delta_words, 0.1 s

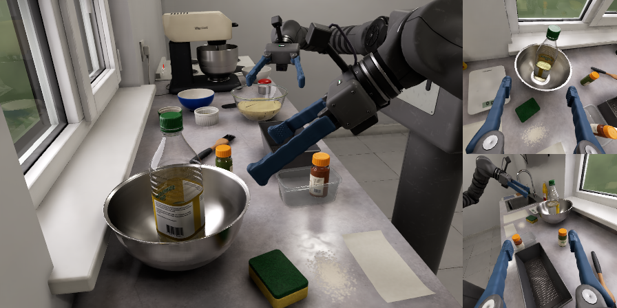R 108 242 945, -24 33 -91, -97 0 26, 124. L 50 233 487, -73 65 22, 29 0 96, 124. Camera 474, -2 43 90, 100 3 0

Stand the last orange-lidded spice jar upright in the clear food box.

R left 3 down 6 away 2 cw 1
